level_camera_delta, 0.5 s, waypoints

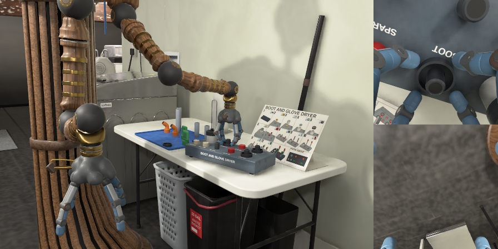R -260 455 901, 0 100 0, 58 0 82, 195, tips 0 -110 179, 109 0 179, 0 109 179, -109 0 179. L 232 453 1766, 0 100 -1, -90 -1 -43, 67, tips 0 44 178, 43 0 179, 0 -43 179, -43 0 178. Base. Camera 547, 0 20 98, 100 -2 0

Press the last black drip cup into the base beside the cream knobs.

R500500500 L484421509500503501490t500496499i492500498m500508498r507500498 B500500500
